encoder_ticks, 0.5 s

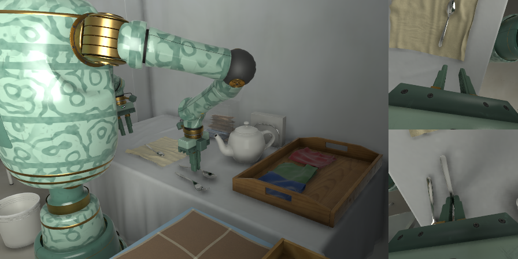R joints 81 39 -119 108 79 -67 9, 385 -180 26, 5 3 -100, 100 0 5, 6. L joints 46 57 -67 115 90 -83 -13, 379 221 79, 1 -25 -97, -100 0 -1, 28. Torso joints 346. Base. Camera -332 -884 495, 68 66 -31, 69 -72 -5
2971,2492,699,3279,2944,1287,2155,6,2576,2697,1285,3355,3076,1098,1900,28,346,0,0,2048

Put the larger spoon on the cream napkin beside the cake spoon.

3007,2491,707,3317,2983,1251,2181,5,2576,2697,1285,3355,3077,1098,1899,28,346,0,0,2048
